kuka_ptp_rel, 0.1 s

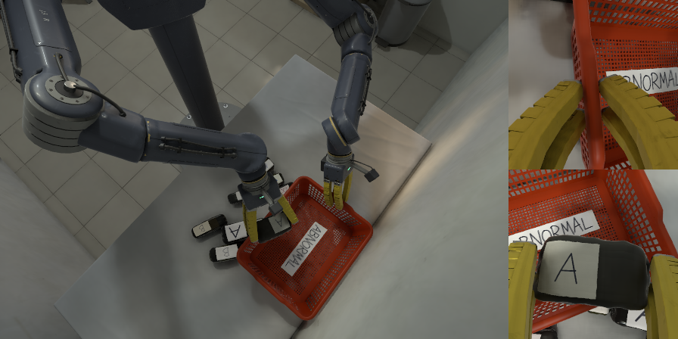R joints 97 -2 -131 84 -145 61 92, 721 67 165, 65 4 -76, 6 -100 1, 91. L joints 39 40 -48 94 -164 71 59, 713 280 88, 61 -14 -78, 43 -77 48, 11. Camera 808 12 956, -31 8 -95, 35 93 -4

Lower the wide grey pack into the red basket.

R: PTP_REL {A1 -1.04, A2 0.08, A3 0.57, A4 -3.17, A5 1.83, A6 -4.47, A7 -4.20}
R: GRIP(67.0)
L: GRIP(0.3)
